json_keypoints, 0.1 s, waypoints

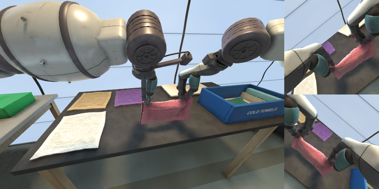R 609 -291 186, -1 -1 -100, 99 15 -1, 0, tips 21 57 149, 32 66 153, 6 68 153. L 613 -110 187, 0 0 -100, -99 17 0, 0, tips 22 -51 152, 29 -72 154, 6 -69 152. Base. Head -11 29. Camera 276 -17 406, 86 -17 -48, -20 -98 0
{"right": {"points": [610.5, -289.1, 305.7, 599.4, -292.0, 185.8, 619.1, -289.0, 185.6], "thumb": [21.3, 57.0, 149.5], "index": [31.9, 66.1, 153.0], "middle": [5.8, 68.4, 152.6]}, "left": {"points": [613.3, -109.9, 307.1, 603.1, -108.7, 187.1, 622.9, -112.0, 187.0], "thumb": [21.9, -51.4, 151.7], "index": [28.8, -72.2, 154.4], "middle": [6.3, -69.5, 152.5]}, "base": [0.0, 0.0, 0.000], "head": [-0.200, 0.499]}

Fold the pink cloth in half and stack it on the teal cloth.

{"right": {"points": [610.2, -289.8, 305.8, 599.2, -292.5, 186.0, 618.9, -289.6, 185.7], "thumb": [24.7, 77.0, 139.5], "index": [29.3, 51.4, 146.1], "middle": [6.0, 62.3, 149.5]}, "left": {"points": [613.0, -110.5, 307.2, 602.9, -109.2, 187.3, 622.6, -112.6, 187.2], "thumb": [25.3, -78.3, 139.6], "index": [29.0, -52.3, 145.9], "middle": [6.1, -63.1, 149.5]}, "base": [-1.7, -10.8, 0.000], "head": [-0.214, 0.499]}
